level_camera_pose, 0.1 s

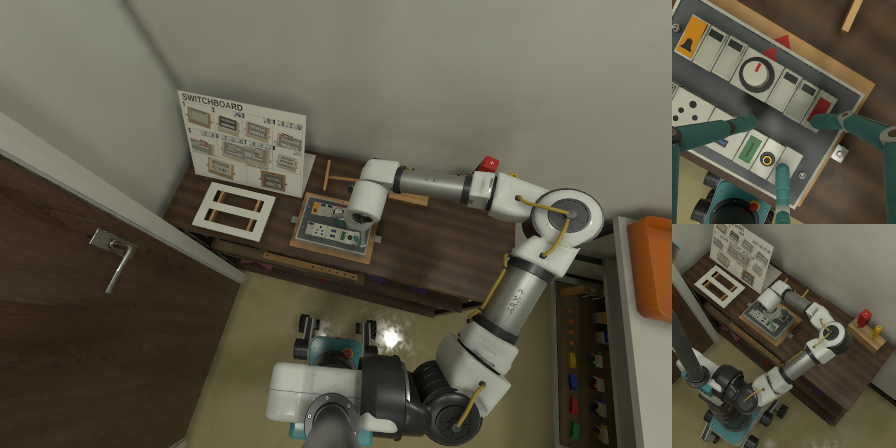R 54 872 326, -5 98 17, 97 9 -23, 60, tips 0 -38 200, 33 19 200, -29 15 196. Base. Camera 953, 0 93 36, 100 0 0
R513718331495598517597509477060t500500500i500500500m500500500 B500500500

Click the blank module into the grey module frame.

R514720332495598517597509477064m495505504
